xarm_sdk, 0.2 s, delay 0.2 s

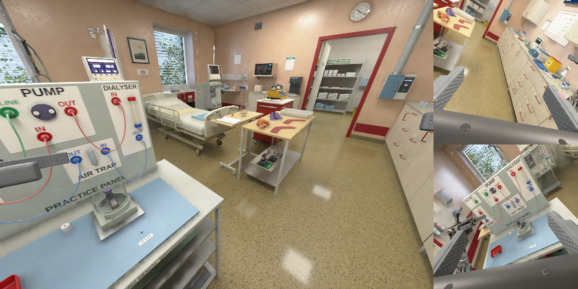R 236 -230 542, 63 77 -7, 70 -60 -39, 110. L 317 231 453, 54 -84 -7, -79 -53 31, 110. Base. Head -3 26. Camera 131 -5 568, 90 -4 -43, -5 -100 0
right.set_servo_cartesian([236.4, -230.4, 542.4, -100.0, -66.6, -29.9])
right.set_gripper_position(850)
left.set_servo_cartesian([316.5, 230.6, 452.8, 102.7, -71.4, 20.5])
left.set_gripper_position(850)
base.move(0.0, 0.0, 0.0)
head.move(-2.9, 25.8)

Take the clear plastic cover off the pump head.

right.set_servo_cartesian([236.4, -229.6, 542.4, -100.1, -66.6, -30.0])
left.set_servo_cartesian([317.0, 231.1, 452.5, 102.7, -71.4, 20.5])
base.move(59.2, 7.6, 14.1)
